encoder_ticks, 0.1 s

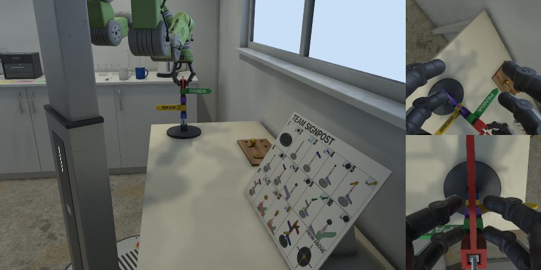R joints -44 -2 67 46 59 -145 -44, 408 121 261, -2 0 -100, -83 56 2, 19, tips 19 -18 146, 18 18 146, -18 17 146, -18 -17 146. L joints 33 10 80 26 90 -137 144, 582 350 409, 37 -46 -81, 24 -79 56, 55, tips 18 36 146, 18 -36 146, -18 -36 147, -18 36 146. Torso joints 820. Base. Camera -398 -1081 538, 57 75 -34, 79 -61 0
1550,2020,2814,2569,2716,396,1550,19,19,-18,146,18,18,146,-18,17,146,-18,-17,146,2427,2157,2960,2342,3071,488,3686,55,18,36,146,18,-36,146,-18,-36,147,-18,36,146,820,0,0,2048

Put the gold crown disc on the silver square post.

1550,2020,2816,2568,2717,394,1551,21,19,-20,147,18,19,147,-18,19,146,-18,-19,146,2427,2157,2960,2342,3071,488,3686,56,18,35,146,18,-36,146,-18,-36,147,-18,35,147,820,0,0,2048
